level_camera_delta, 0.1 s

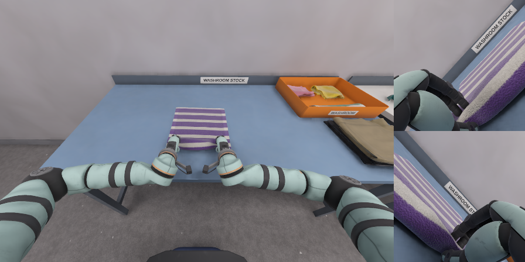R 96 473 361, 1 85 53, 2 -53 85, 11, tips 13 26 105, 18 50 106, 4 50 105. L -86 470 360, 2 85 53, -2 53 -85, 19, tips 13 -22 105, 17 -54 106, 3 -54 106. Base. Head 0 34. Camera 1296, 0 72 69, 100 0 0

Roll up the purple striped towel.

R500500500500500500489t500503499i500499499m500499500 L500502502500500500481t502475491i499517494m501510496 B500500500 E500499
